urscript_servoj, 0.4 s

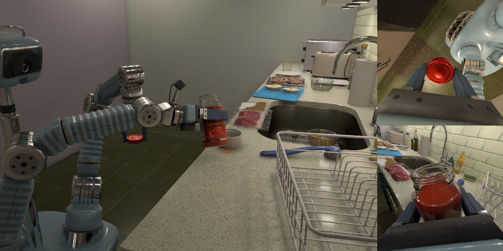R joints -63 28 -27 69 0 18 154, 582 175 1039, 77 61 -18, 63 -68 38, 79. L joints -56 -14 -16 91 -21 114 149, 280 221 919, 1 0 -100, -91 -42 0, 59. Torso joints 236. Camera 728 -675 1315, -25 91 -33, 96 27 1
servoj([-1.0964, 0.4923, -0.4659, 1.2017, -0.0005, 0.3219, 2.6832]) # right
rq_move(40) # right
servoj([-0.9758, -0.2402, -0.2813, 1.5843, -0.3666, 1.9900, 2.5998]) # left
rq_move(94) # left
set_torso([0.236])

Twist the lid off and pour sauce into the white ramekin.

servoj([-1.0576, 0.7796, -0.5876, 0.8485, -0.0947, 0.4155, 2.6556]) # right
rq_move(67) # right
servoj([-0.9763, -0.2410, -0.2799, 1.5856, -0.3656, 1.9900, 2.6022]) # left
rq_move(121) # left
